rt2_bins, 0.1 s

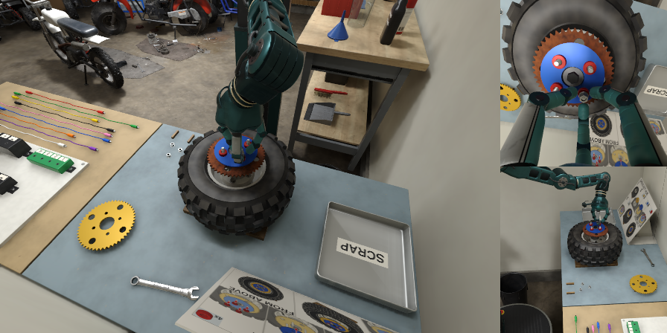R 592 77 223, 0 0 -100, 43 90 0, 23, tips 0 -20 153, 17 10 153, -17 10 152. Base. Camera 953 174 615, -63 -13 -77, -22 98 1

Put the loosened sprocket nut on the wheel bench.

0 128 128 128 128 128 130 231 128 129 128 127 127 128 129 128 128 128 128 128
